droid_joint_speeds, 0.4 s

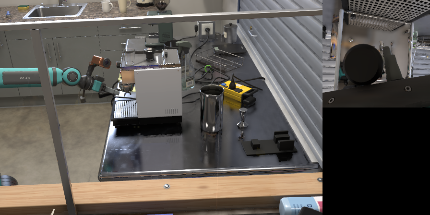R joints -13 -19 120 -22 20 7, 641 107 162, 86 7 -50, -23 94 -26, 24. Base. Camera 567 -1562 959, 15 87 -47, 98 -19 -5

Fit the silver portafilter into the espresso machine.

[0.25, 0.02, -0.01, 1.72, 0.07, -2.09, 1.00, 0.000, 0.000, 0.000]
